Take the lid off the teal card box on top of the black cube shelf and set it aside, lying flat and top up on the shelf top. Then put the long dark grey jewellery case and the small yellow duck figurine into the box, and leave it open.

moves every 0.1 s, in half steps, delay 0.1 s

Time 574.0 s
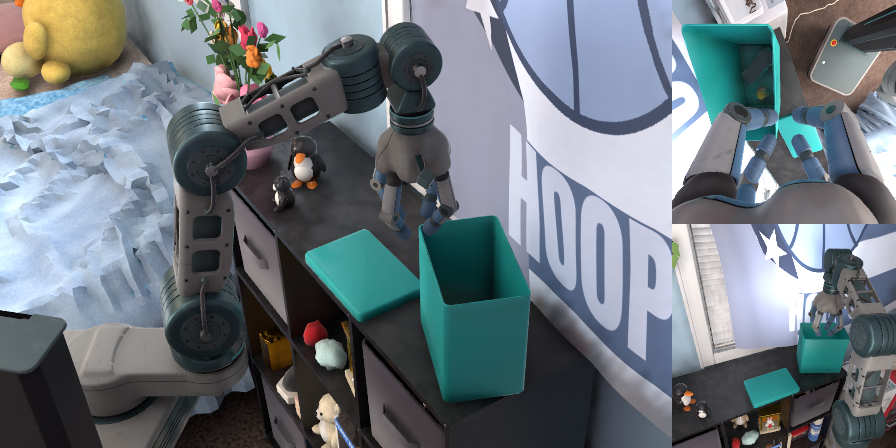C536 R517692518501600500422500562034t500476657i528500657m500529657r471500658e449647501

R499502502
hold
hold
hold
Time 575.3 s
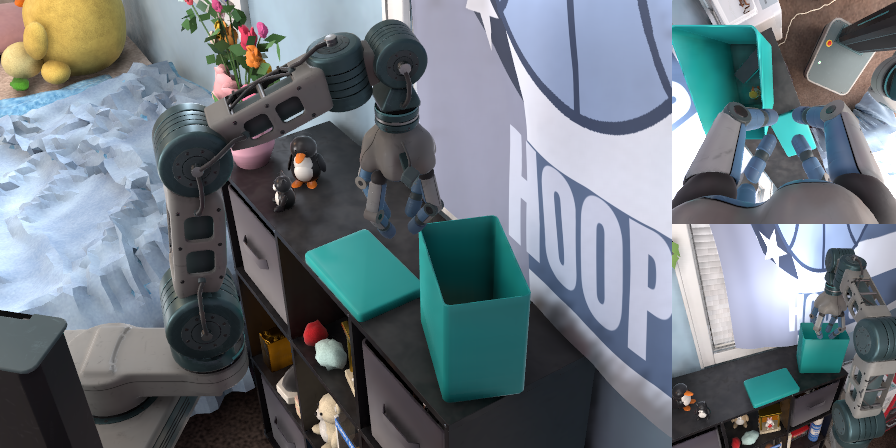C536 R514691518500600500422499562034t500476657i528500657m500529657r471500658e447647501

done
